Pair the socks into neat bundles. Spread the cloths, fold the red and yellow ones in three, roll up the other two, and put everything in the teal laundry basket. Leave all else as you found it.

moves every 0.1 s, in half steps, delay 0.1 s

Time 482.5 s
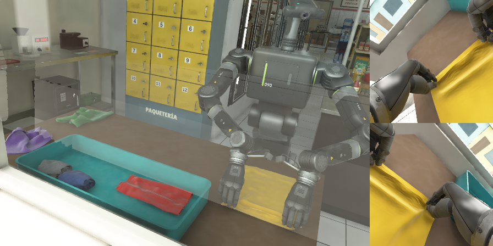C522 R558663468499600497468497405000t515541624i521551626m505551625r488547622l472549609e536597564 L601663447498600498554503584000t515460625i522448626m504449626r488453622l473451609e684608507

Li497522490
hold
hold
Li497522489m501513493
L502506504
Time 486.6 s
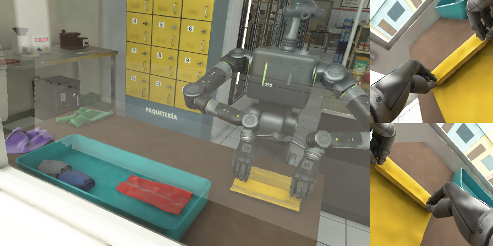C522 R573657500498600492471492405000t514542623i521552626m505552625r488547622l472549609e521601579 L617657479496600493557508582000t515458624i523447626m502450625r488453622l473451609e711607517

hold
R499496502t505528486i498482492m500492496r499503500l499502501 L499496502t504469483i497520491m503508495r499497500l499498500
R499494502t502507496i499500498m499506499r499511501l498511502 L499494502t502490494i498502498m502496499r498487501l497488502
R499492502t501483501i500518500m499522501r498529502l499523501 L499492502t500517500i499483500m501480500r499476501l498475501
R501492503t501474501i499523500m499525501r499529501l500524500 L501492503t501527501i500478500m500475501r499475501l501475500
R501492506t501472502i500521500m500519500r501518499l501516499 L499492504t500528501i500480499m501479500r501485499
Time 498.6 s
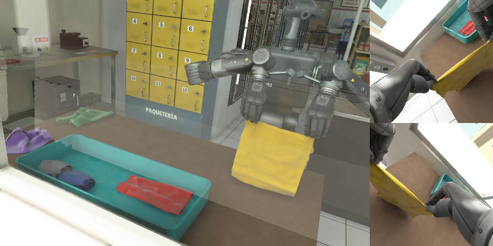C522 R573595503504599510464511407000t514538625i521550626m507549627r488547622l472549609e521571567 L616595481506599508557490582000t513452622i522451625m502451626r487453622l472452610e695584499

L499498502
hold
hold
hold
hold
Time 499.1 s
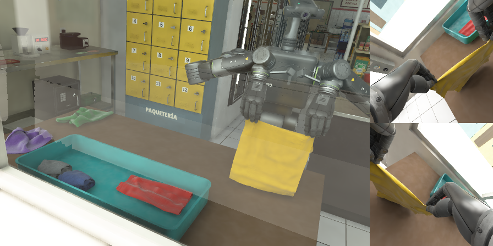C522 R573595503504599510464511407000t514538625i521550626m507549627r488547622l472549609e521570567 L616595481506599508557490582000t513452622i522451625m502451626r487453622l472452610e695584499

hold
hold
hold
hold
hold
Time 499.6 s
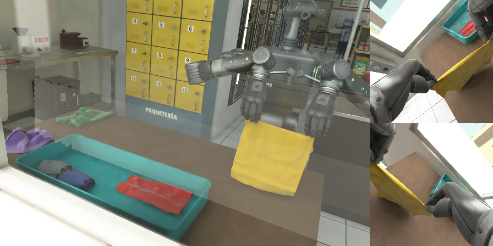C522 R573595503504599510464511407000t514538625i521550626m507549627r488547622l472549609e521570567 L616595481506599508557490582000t513452622i522451625m502451626r487453622l472452610e695584499

hold
hold
R499498502 L499498502
R497504498 L497506498
R494512491498498499500 L491514492
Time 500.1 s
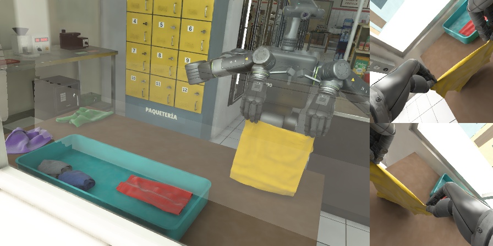C522 R573595503504599510464511407000t514538625i521550626m507549627r488547622l472549609e521570567 L616595481506599508557490582000t513452622i522451625m502451626r487453622l472452610e695584499

R490522483 L487524484
R487528477 L483528479
R485532473497500501500 L482532476
R485532473 L484532474499500502500
R485530473497500501500 L485532473
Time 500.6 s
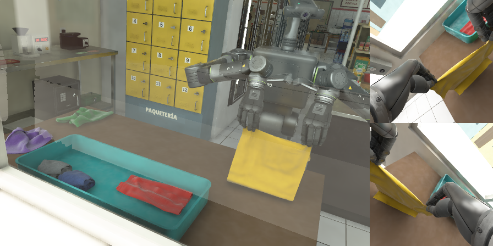C522 R571602497504599509465510407000t514538625i521550626m507549627r488547622l472549609e521574567 L612602475506599509557489582000t513452622i522451625m502451626r487453622l472452610e693587500

R485530473497500501500 L485530473497500501500
R485532473 L483530472
R483532472497500501500 L483530472496500502500
R483530472 L483532472
R482532473497500501500 L485532473
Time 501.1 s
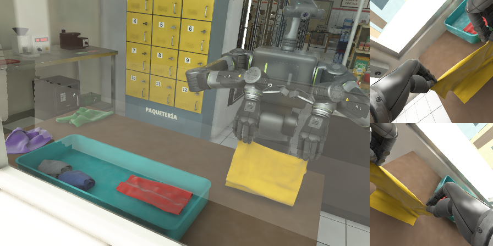C522 R566611489503600508465509407000t514538625i521550626m507549627r488547622l472549609e522578567 L608611467505600507557491582000t513452622i522451625m502451626r487453622l472452610e691590500

R482532473496500502500 L483532472496500502500
R482532473496500502500 L482530473
R485530473494500501500 L484530474496500502500
R485532473494500501500e507508497 L485532473496498502500
R485532473494500501500 L485532473496498502500
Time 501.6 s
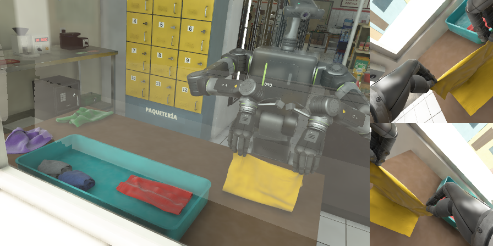C522 R562620481502600505465506406000t514538625i521550626m507549627r488547622l472549609e524582566 L603620459504600505557494582000t513452622i522451625m502451626r487453622l472452610e687594501

R484530474 L484530474496500502500
R484532474496500502500 L485530473495500504500
R484530474494500501500 L485530473
R485528475494500501500 L487528477496500502500
R487524479 L487524479496500502500
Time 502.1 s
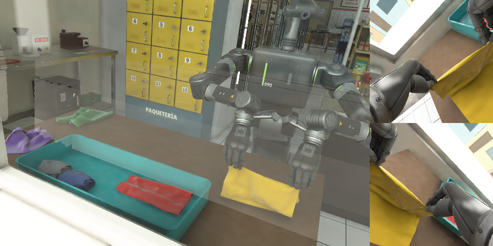C522 R558629473501600502465502406000t514538625i521550626m507549627r488547622l472549609e527585565 L599629451501600502557497582000t513452622i522451625m502451626r487453622l472452610e684597501

R490518486497500501500 L490518486
R491512492 L494512491497500501500
R495504497 L497504498
hold
R501498503499500502500
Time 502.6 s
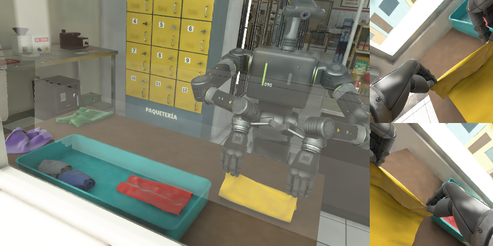C522 R556633469501600500465501406000t514538625i521550626m507549627r488547622l472549609e529587564 L598633448501600500557499582000t513452622i522451625m502451626r487453622l472452610e681598502

hold
hold
hold
hold
hold
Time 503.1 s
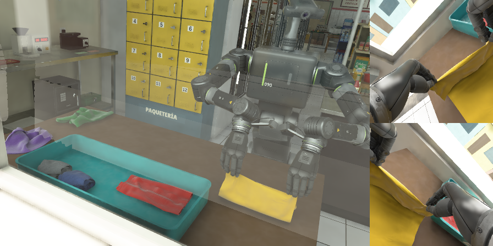C522 R556633469500600500465500406000t514538625i521550626m507549627r488547622l472549609e529587564 L598633448501600500557499582000t513452622i522451625m502451626r487453622l472452610e681598502

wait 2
R498500506498498499500 L500494510499498502500
R496504509497496501500 L503492521497496501500e512498501
R494512515497492501500 L504490534496492502500
R497516519496490502500 L505490539495490504500
R497518522494492501500 L507494543495490504500
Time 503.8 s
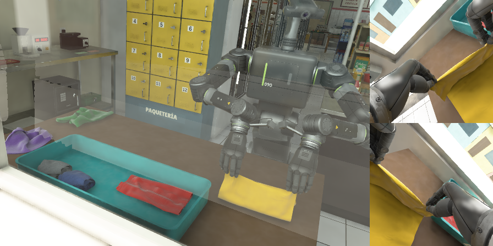C522 R555635471500600499469499405000t514538625i521550626m507549627r488547622l472549609e527588566 L598632452499600498553502585000t513452622i522451625m502451626r487453622l472452610e684599502

R502520523493494500500 L509498540496492502500
R505522525492494502500 L510506538493496503500
R506522526493496503500 L511514534493498503500
R508522527493498503500 L511522534493498503500
R509524530492498502500 L511526534493498503500
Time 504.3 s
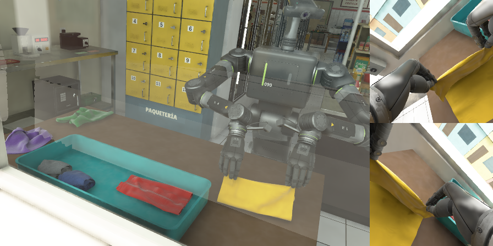C522 R557641477498600492474492404000t514538625i521550625m507549627r488547622l472549609e523593572 L601634461496600493549508587000t513452622i522451625m502451626r487453622l472452610e690602505

R510524531492498502500e486518524 L512530532493498503500
R510524531492498502500e487516523 L512532532493498503500
R510522531492498502500 L510534531492498504500
R510522531492498502500 L510532531492498504500
R510520528493498503500 L512530532493500503500
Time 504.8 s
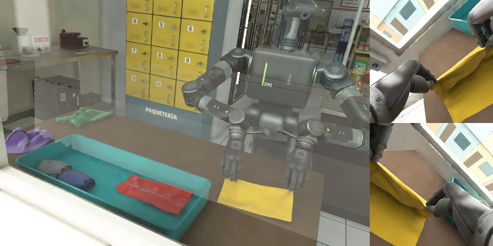C522 R559647484497599485476485404000t514538625i521550625m507549627r488547622l472549609e520598578 L604642469493599486546516587000t513452622i522451625m502451626r487453622l472452610e696608510

R511520527494500501500 L511526534493500503500
R509520526493500500500 L511526534492500504500
R508520527492500502500 L512526532492500504500e522510517
R506518526492500502500 L512526532493500503500
R509520526492500502500i497479490 L510526531493500503500
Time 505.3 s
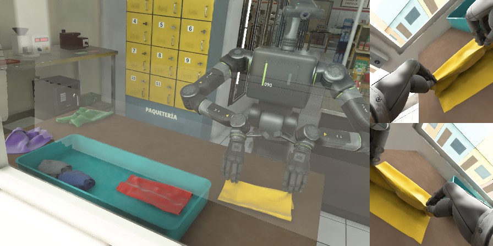C522 R562653490495598478477478405000t514538625i521550625m507549627r488547622l472549609e518604584 L607650476490597480546523586000t513452622i522451625m502451626r487453622l472452610e702612516

R509518526492500502500 L510526531494500506500
R509518526493500503500 L510524531492500504500
R509516523493500503500t506540479 L511524529493500503500
R507512519494500501500e498510513 L509520526494500501500
R504510515494500501500e498506511 L508516520496500502500
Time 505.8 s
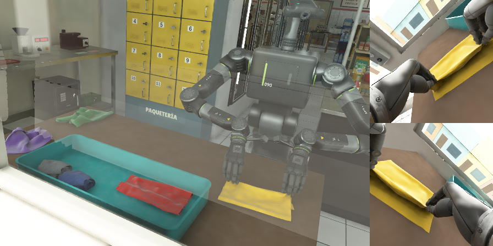C522 R564658496493596472477471407000t514538625i522549625m507549627r488547622l472549609e519609589 L610657484487596474545529585000t513452622i522451625m502451626r487453622l472452610e706616522

R502506511 L504510515
hold
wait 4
R500498500
R500500500
hold
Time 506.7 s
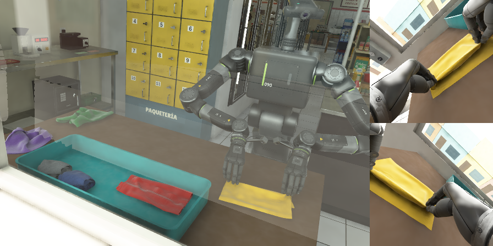C522 R565659497493595470477470408000t514538625i522549625m507549627r488547622l472549609e518610591 L610659486486595473545531584000t513452622i522451625m502451626r487453622l472452610e708617524

hold
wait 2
R501498506497500501500 L501500506497500501500
R502500508494500501500 L503502507493500503500
R503502514492500502500 L504502512492500504500
R505502518489500502500 L504502515492500504500
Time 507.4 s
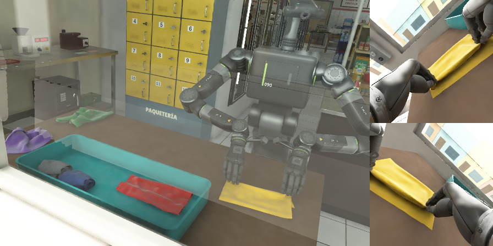C522 R565660498493595469477468408000t514538625i522549625m507549627r488547622l472549609e518611592 L611659486485595471544533584000t513452622i522451625m502451626r487453622l472452610e708618525

R505502518489500502500 L504502515492500504500
R504502515491500503500 L504502512491500503500
R502500511493500503500 L503502509493500503500
R502500508496500502500 L502502508496500502500
R501500506497500501500
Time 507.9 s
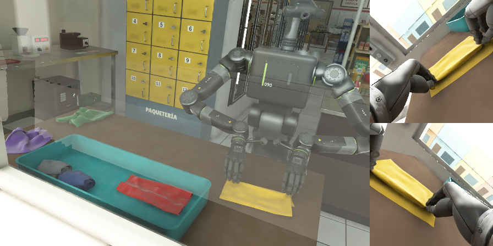C522 R566660501491592461478460411000t514538625i522549625m507549627r488547622l472549609e519614596 L612660489482592465543540581000t513452622i522451625m502451626r487453622l472452610e711619529

hold
hold
R500498500
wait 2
Rt505535482i497484492m498490494r499503500l499502500 Lt506476486i497515492m503509494r500498500l500497500
Rt503514493i499500499m498503498r499511501l498509501 Lt503496496i499500499m501494499r500492500l498488501
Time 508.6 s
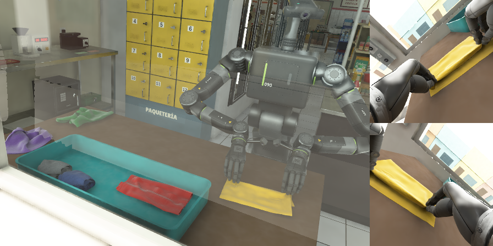C522 R566660501490591460478459411000t514539625i522548625m506549627r488547622l472549609e519615597 L612660489481591464543541581000t513452622i522452625m502451626r487453622l472451610e711620529

Rt502488499i500518501m499522501r499520501l499520501 Lt501521502i500482501m500481499r498474502l499476501
Rt502477501i499525501m501522501r500521500l500522500 Lt500529503i499480500m500478500r499476500l501476500
Rt502474501i499524499m501516499r501514499l501515499 Lt501529503i500482500m501484499r501483499
Rt500486500i499513499m500509498r501509499l501508499 Lt500515501i499487500m501490500r502493498l502493499
Rt500497500i500504500r501506499l501505499 Lt500505500i499494500
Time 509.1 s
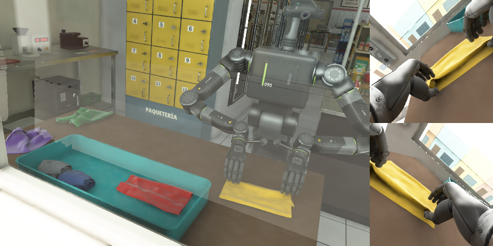C522 R566660501490591460478459412038t515519624i521574625m504571626r487570622l471573610e519615597 L612660489481591464543541581036t515480625i522430626m504428625r487427622l472424610e711620529

Rm500503500r500504500
hold
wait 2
R499498502 L500496500
R499496502
R500494500 L499494502
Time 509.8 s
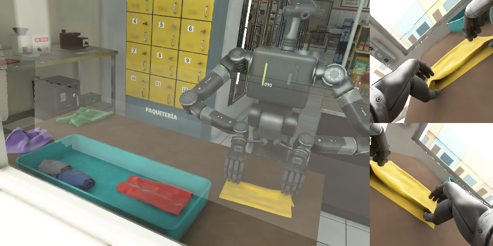C522 R566660502490591460478459411042t515519625i521575626m504575625r487575622l472577609e519615597 L612660489481591464543541581042t515482625i521425626m504425626r488425621l473423610e711620529

R500492500 L499492502
R500492500 L499490502
R497490501 L500488500
R499484502 L500484500
R499476502 L498478499
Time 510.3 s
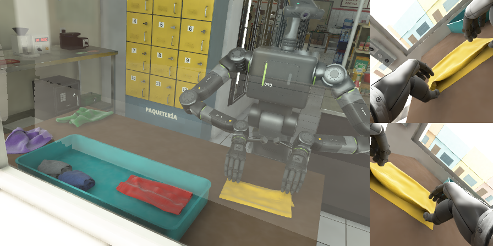C522 R566658501490591460478459411042t515519625i521575626m504575625r487575622l472577609e519614596 L612658489481591464543541581042t515482625i521425626m504425626r488425621l473423610e711619529

R498470499e491484492 L498470499
R496466495 L496466495
R494466491 L494464491
R493468488 L493468488e494488484
R492474487 L493474488e494490484
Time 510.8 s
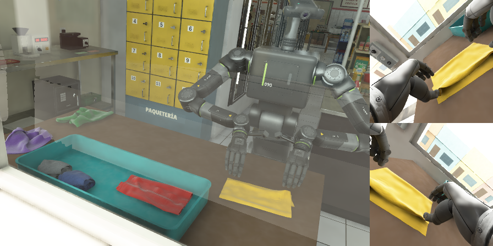C522 R566651500490591460478459412042t515519625i521575626m504575625r487575622l472577609e517611595 L611650488481591464543541581042t515482625i521425626m504425626r488425621l473423610e711618526

R493480488 L495482489e493494488
L495492497e496498495
hold
hold
hold
hold
